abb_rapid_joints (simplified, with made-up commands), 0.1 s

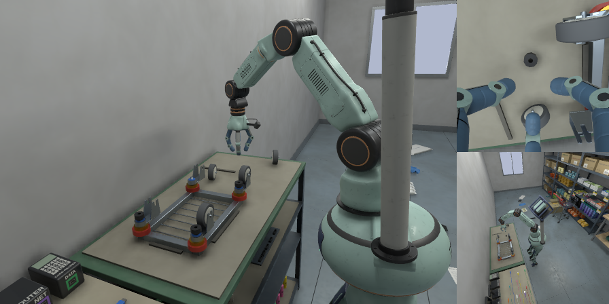R joints 31 31 91 4 53 -81, 458 -275 177, 0 1 -100, 68 74 0, 45, tips 0 -30 146, 26 15 147, -26 15 146. Torso joints 301. Base. Camera 15 852 607, 38 -86 -34, -92 -39 -4
MoveAbsJ [30.8,31.1,91.2,4.1,53.0,-80.7], v10, fine, tool0;
g_MoveTo 44.7;
Set_thumb [0.0,-30.3,146.1];
Set_index [26.5,15.1,146.8];
Set_middle [-26.0,15.3,146.4];
Set_torso [301.1];
Set_base [0.0,0.0,0.0];

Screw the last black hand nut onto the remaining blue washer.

g_MoveTo 45.1;
Set_thumb [0.0,-30.6,146.2];
Set_index [26.4,14.9,146.8];
Set_middle [-26.1,15.8,146.3];
Set_base [-0.1,-0.1,0.0];
